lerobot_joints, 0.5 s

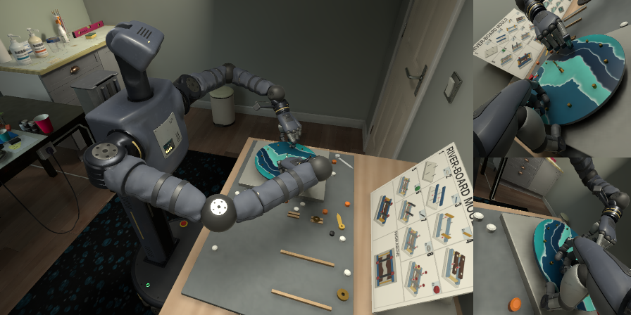R joints 76 5 -73 56 118 -88 -83, 520 78 49, -12 16 -98, -65 74 20, 26, tips 15 19 106, 16 77 108, 6 44 74, -10 40 66, -21 39 60. L joints 39 79 -43 116 96 -45 -23, 490 280 50, 13 -13 -98, -64 74 -18, 26, tips 17 -19 106, 16 -76 107, 6 -44 74, -10 -40 66, -21 -39 59. Torso joints 637. Base. Camera 609 -623 742, -28 72 -64, 95 32 -5
{"right_j1.pos": 76.2, "right_j2.pos": 5.3, "right_j3.pos": -73.2, "right_j4.pos": 56.0, "right_j5.pos": 117.8, "right_j6.pos": -87.6, "right_j7.pos": -82.8, "right_grip.pos": 27, "right_thumb_x.pos": 14.6, "right_thumb_y.pos": 19.1, "right_thumb_z.pos": 105.7, "right_index_x.pos": 16.0, "right_index_y.pos": 76.8, "right_index_z.pos": 107.8, "right_middle_x.pos": 6.1, "right_middle_y.pos": 43.7, "right_middle_z.pos": 74.0, "right_ring_x.pos": -10.1, "right_ring_y.pos": 40.4, "right_ring_z.pos": 66.1, "right_little_x.pos": -21.0, "right_little_y.pos": 39.4, "right_little_z.pos": 59.6, "left_j1.pos": 38.7, "left_j2.pos": 78.8, "left_j3.pos": -42.8, "left_j4.pos": 115.9, "left_j5.pos": 96.0, "left_j6.pos": -45.0, "left_j7.pos": -22.7, "left_grip.pos": 28, "left_thumb_x.pos": 17.4, "left_thumb_y.pos": -18.5, "left_thumb_z.pos": 105.9, "left_index_x.pos": 16.3, "left_index_y.pos": -76.1, "left_index_z.pos": 107.3, "left_middle_x.pos": 6.2, "left_middle_y.pos": -43.8, "left_middle_z.pos": 73.9, "left_ring_x.pos": -9.8, "left_ring_y.pos": -40.4, "left_ring_z.pos": 66.0, "left_little_x.pos": -21.4, "left_little_y.pos": -38.7, "left_little_z.pos": 59.4, "t1.pos": 636.5, "forward.pos": 0.0, "left.pos": 0.0, "turn_left.pos": 0.0}

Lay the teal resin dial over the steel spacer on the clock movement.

{"right_j1.pos": 77.0, "right_j2.pos": 6.8, "right_j3.pos": -72.6, "right_j4.pos": 57.4, "right_j5.pos": 119.2, "right_j6.pos": -88.4, "right_j7.pos": -82.1, "right_grip.pos": 28, "right_thumb_x.pos": 14.7, "right_thumb_y.pos": 18.1, "right_thumb_z.pos": 105.7, "right_index_x.pos": 15.8, "right_index_y.pos": 76.7, "right_index_z.pos": 107.8, "right_middle_x.pos": 6.1, "right_middle_y.pos": 43.7, "right_middle_z.pos": 74.1, "right_ring_x.pos": -10.2, "right_ring_y.pos": 40.4, "right_ring_z.pos": 65.5, "right_little_x.pos": -20.7, "right_little_y.pos": 39.4, "right_little_z.pos": 59.6, "left_j1.pos": 38.9, "left_j2.pos": 80.1, "left_j3.pos": -41.6, "left_j4.pos": 115.9, "left_j5.pos": 98.8, "left_j6.pos": -44.8, "left_j7.pos": -23.8, "left_grip.pos": 23, "left_thumb_x.pos": 16.8, "left_thumb_y.pos": -20.8, "left_thumb_z.pos": 105.9, "left_index_x.pos": 16.8, "left_index_y.pos": -73.1, "left_index_z.pos": 107.3, "left_middle_x.pos": 6.2, "left_middle_y.pos": -43.9, "left_middle_z.pos": 73.8, "left_ring_x.pos": -9.8, "left_ring_y.pos": -40.4, "left_ring_z.pos": 66.0, "left_little_x.pos": -21.0, "left_little_y.pos": -39.1, "left_little_z.pos": 59.2, "t1.pos": 637.0, "forward.pos": 0.1, "left.pos": 0.0, "turn_left.pos": 0.0}
